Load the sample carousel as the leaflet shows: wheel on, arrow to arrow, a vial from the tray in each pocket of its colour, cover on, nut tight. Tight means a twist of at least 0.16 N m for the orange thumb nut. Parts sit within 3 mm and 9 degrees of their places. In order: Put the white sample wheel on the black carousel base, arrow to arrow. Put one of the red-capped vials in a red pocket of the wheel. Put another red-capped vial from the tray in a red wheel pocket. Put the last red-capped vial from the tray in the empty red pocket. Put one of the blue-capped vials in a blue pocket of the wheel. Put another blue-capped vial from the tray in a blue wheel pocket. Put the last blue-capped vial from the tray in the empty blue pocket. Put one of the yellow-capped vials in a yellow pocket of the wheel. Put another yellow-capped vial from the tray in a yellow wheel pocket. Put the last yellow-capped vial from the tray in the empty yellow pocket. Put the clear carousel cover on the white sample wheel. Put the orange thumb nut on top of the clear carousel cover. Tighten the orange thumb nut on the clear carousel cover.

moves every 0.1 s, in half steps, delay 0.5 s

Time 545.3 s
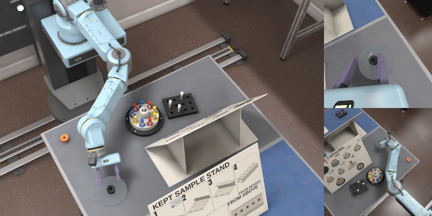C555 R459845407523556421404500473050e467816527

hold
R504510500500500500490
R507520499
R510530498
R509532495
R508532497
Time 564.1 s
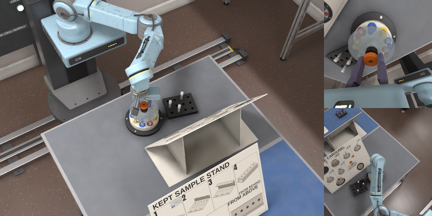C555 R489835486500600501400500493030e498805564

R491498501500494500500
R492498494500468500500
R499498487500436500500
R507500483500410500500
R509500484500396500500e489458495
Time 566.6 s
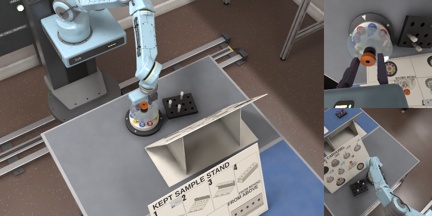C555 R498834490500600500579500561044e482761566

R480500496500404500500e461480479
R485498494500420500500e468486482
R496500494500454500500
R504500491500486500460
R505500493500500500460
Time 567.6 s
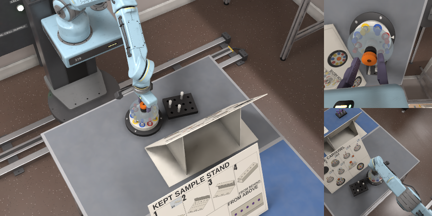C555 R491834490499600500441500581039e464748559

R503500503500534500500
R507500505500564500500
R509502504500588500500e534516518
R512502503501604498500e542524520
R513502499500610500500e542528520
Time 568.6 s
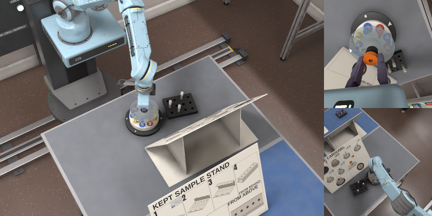C555 R494834490500600500511500599030e471752562

R505502489500610500500e532544502
R503502488500610500500e529546499
R498502488500608500500e527546498
R496502488500610500500e523546497
R496502490500610500500e521546496
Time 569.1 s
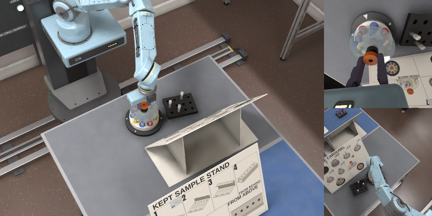C555 R497834488500600500591500541030e482762565

R493502491500610500500e520546500
R492502494500610500500e519546497
R491502496500610500500e518548499
R490502498498612499500e518548499
R488502502498610499500e517546501
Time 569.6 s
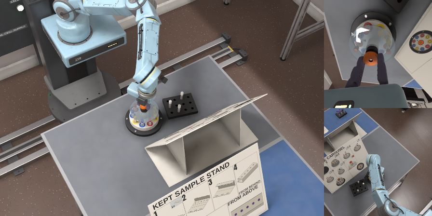C555 R496834484500600500581500442030e489774565

R490502504498608499500e515544500
R491502507498610499500e515550500
R492504510498610499500e514550502
R494504510498606499500e513550501
R496504509498594499500e511548505
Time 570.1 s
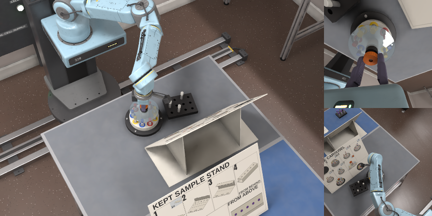C555 R493834483500600500490500400030e494786564

R499504508498578499500e508540501
R500504504500546500500e504524502
hold
hold
hold
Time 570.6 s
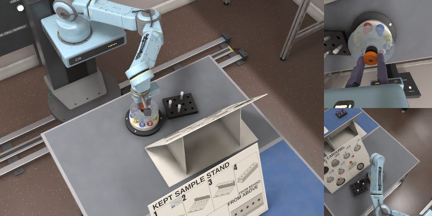C555 R490834485500600500410500456030e497798564

R503504499500500500515
R503504499500500500514
hold
R502502501
hold
hold
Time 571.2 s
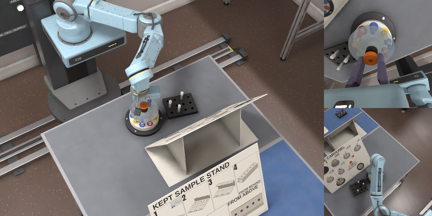C555 R489835486500600500401500483030e498803564

R500500500
R494500500
R491500496500482500500
R496498490500452500500
R504498486500424500500
R509500484500404500500e490464494
R513500484500394500500e488464493
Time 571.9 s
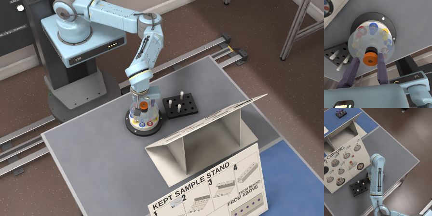C555 R489835486500600500401500483044e498803564

R516500487500394500500
R518498492500392500500
R521498496500392500500
R522500500500392500500e488462502
R520500504500390500500e488464504
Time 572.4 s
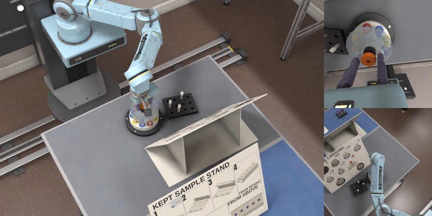C555 R489835483500600500424500435044e496796563

R518500508500392500500e487462505
R515498511500394500500e486460507
R514498514500394500500e485458509
R510500517500394500500e483456510
R507500520499392502500e482454512
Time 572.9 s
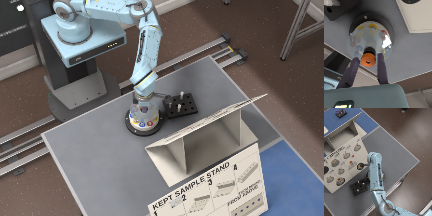C555 R494835481500600500517500402044e492784562

R502500520499392502500e480454511
R498500521500392500500e475454509
R494500519500392500500e472454506
R490498520500390500500e469454502
R487498516500394500500e466458499
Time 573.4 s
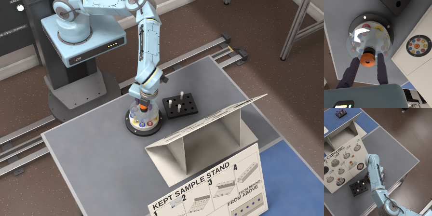C555 R499835484501600500594500465044e488773564

R482500512500392500500e462460493
R481500509500390500500e459462489
R481498505500392500500e459466485
R480500500500394500500e458470482
R480500496500402500500e460476481
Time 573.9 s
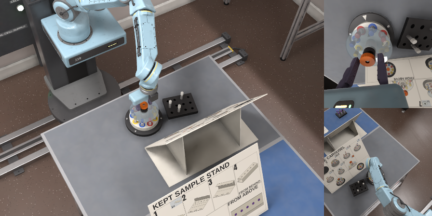C555 R498835490500600500577500564044e481760566

R483500495500412500500e466484482
R492498494500438500500
R501500492500474500500
R503500493500494500460
R502500496500500500460
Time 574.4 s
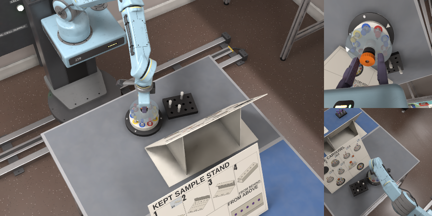C555 R493835492500600501484499599044e470750562

R501500498500502500460
R500500500500502500465
hold
hold
R500502504500518500500
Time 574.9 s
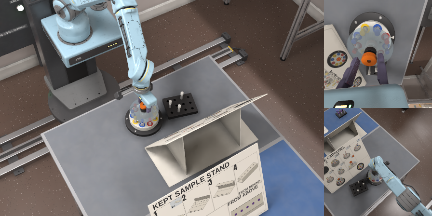C555 R491834490500600500441499581044e465749559

R505502504500550500500
R508502506500578500500
R511502505500598500500e539520521
R514502502500606500500e544526520
R513502499500612500500e542532518
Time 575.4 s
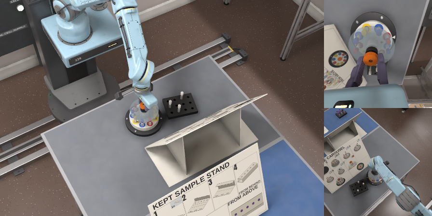C555 R491834489500600500441500581030e465749559

R512502496500610500500e541534515
R511502494500610500500e538536512
R510502491500610500500e537540509
R508502490500608500500e534542506
R506502490500612500500e533544503
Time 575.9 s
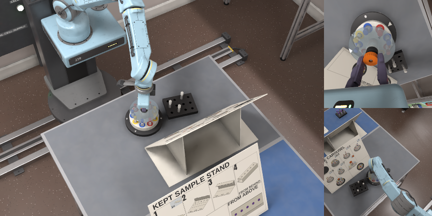C555 R494834490500600500511500599030e473753563

R503502488500610500500e530546502
R501502487500608500500e527546498
R498502488500610500500e525546497
R496502490498612499500e523544497
R493502491498610499500e520544498
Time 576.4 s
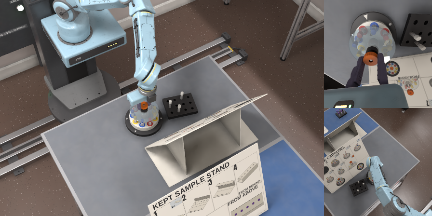C555 R497835488500600500591500541030e483763565

R492502492498610499500e520548498
R490502494498608499500e519548495
R488502497498608499500e518546499
R489502500498612499500e517546501
R488502502498608499500e517550501
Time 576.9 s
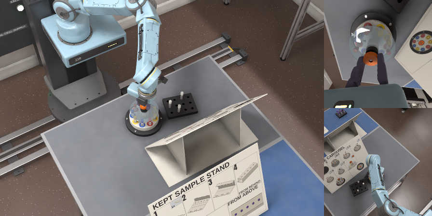C555 R496835484500600500581500441030e489775565

R489502506498610499500e517550505
R490502509498610499500e516548504
R492502510498610499500e514550504
R494502510498604499500e511548500
R497502512498590499500e510544506
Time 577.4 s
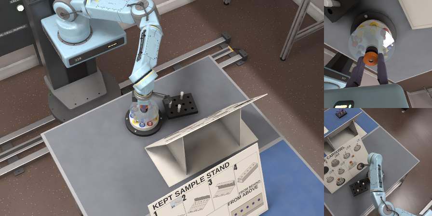C555 R493835483500600500490500400030e494787564

R499502508498562499500e506532500
R500502504500528500500
R502502501500508500500
hold
hold
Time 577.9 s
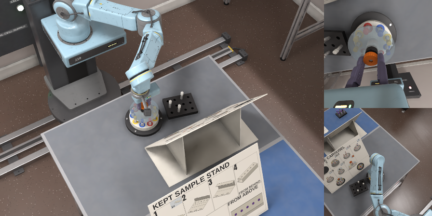C555 R490835485500600500410500456030e497800564

R502502501500500500514
hold
hold
R502500501
R498500499
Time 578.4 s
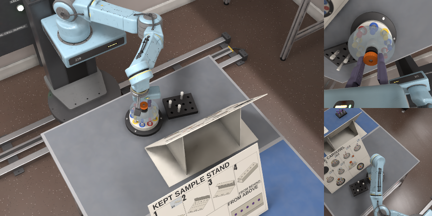C555 R489835486500600500401500483030e498804564

R494500500
R491500496500482500500
R496500490500452500500
R504500486500424500500
R509498484500404500500
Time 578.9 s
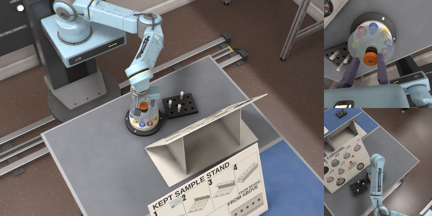C555 R489835486500600500401500483044e498804564

R513498484500396500500e487460495
R516500487500392500500e487462495
R518500492500392500500e487460499
R521498496500394500500e487458501
R522500500500394500500e487458501
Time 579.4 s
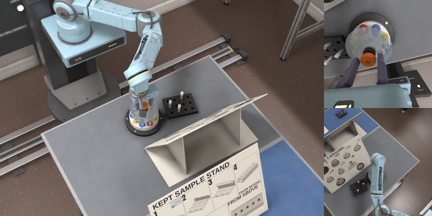C555 R489835484500600500413500451044e497799563

R520500504500390500500e487458505
R518498508500392500500e486460507
R517498511500392500500e486458507
R514500514500392500500e485458509
R510500517500392500500e485458511
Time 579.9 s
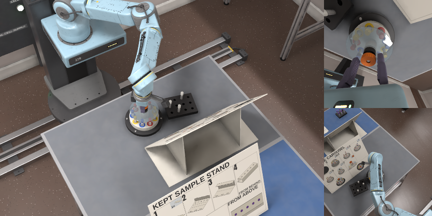C555 R493835481500600500496500400044e493787562

R505500519499394502500
R502498520499392502500
R498498521500394500500
R494500519500392500500e474456506
R490500518500392500500e472460504
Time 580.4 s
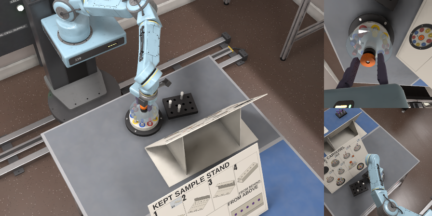C555 R498835484501600500585500448044e489775564

R487500516500394500500e468458500
R482500512500392500500e462458493
R481500509499392502500e459462489
R481500505500392500500e458466487
R480498500500394500500e458472482
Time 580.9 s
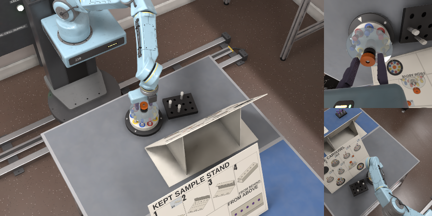C555 R498835489500600500588500547044e483763566

R480500496500400500500e460476481
R483500495500412500500e466482482
R492498494500440500500
R499500491500472500500
R503500493500494500460
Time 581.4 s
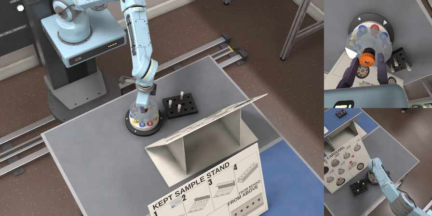C555 R494835492500600500505500600044e472752564

R502500496500500500460
R501500498500502500460
R500500500500502500464
hold
hold
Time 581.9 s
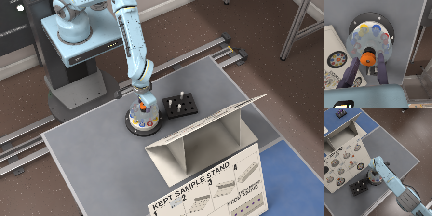C555 R491835490500600500441500581044e465748559

R500500504500518500500
R505500504500548500500
R508502506500576500500
R511502505500598500500e539522521
R514502502500608500500e545528523
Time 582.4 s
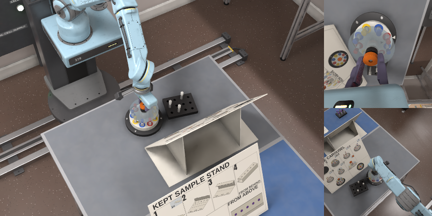C555 R491835489500600500442500581030e465749559

R513502499500610500500e542530518
R512502496500610500500e541534515
R511502494500610500500e538538512
R510502491500612500500e537542509
R508502490500610500500e536542506
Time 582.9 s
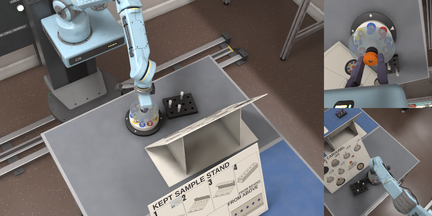C555 R493835490500600500490500600030e470752562

R506502490500610500500e533544503
R503502488500612500500e530546502
R501502487500610500500e526546500
R498502488500608500500e525546497
R496502490500610500500e523546497
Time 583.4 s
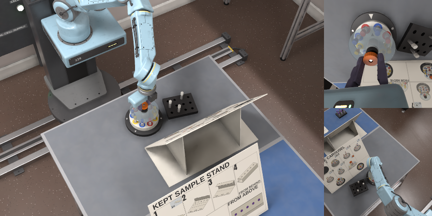C555 R496835488500600500581500558030e481761565

R493502491498610499500e520544498
R490502492498612499500e519546497
R489502495501610498500e517546496
R488502497498610499500e520550500
R488502502498610499500e519548501
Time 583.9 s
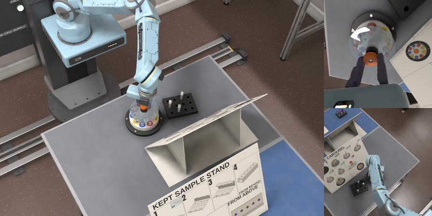C555 R497835485500600500592500460030e489773565

R488502504498610499500e516546502
R489502506498608499500e515548500
R490504509498610499500e514550502
R491504511500610500500e513550505
R493504512500602500500e511546505
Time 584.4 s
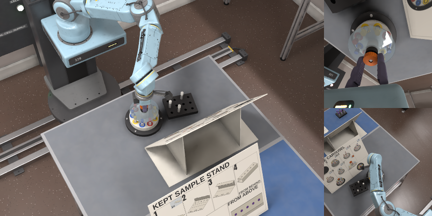C555 R493835483500600500511500401030e493785564

R497504512498588499500e510546502
R499504508500562500500
R500504504500528500500
hold
hold
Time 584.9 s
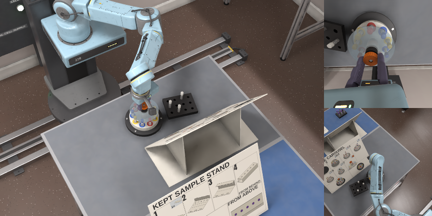C555 R490835484500600500420500441030e497798564

R502504501500500500514
hold
hold
hold
R502500501
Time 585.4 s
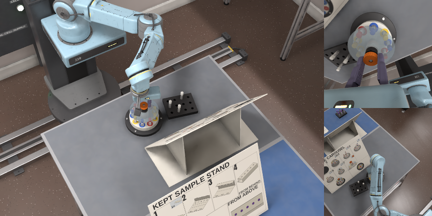C555 R489835486500600500401500483030e498804564

R496500500
R492500499500494500500
R494500493500466500500
R501500487500436500500
R506500485500414500500
